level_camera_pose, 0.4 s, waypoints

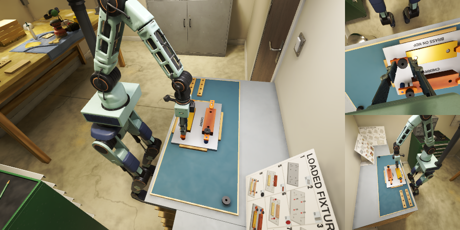R 1 705 591, -1 100 1, 21 0 98, 40. Base. Camera 786, -6 72 69, 100 8 0
R500676398499600501521500598040 B500500500

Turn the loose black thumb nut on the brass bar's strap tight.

R500676398499600500433499574040
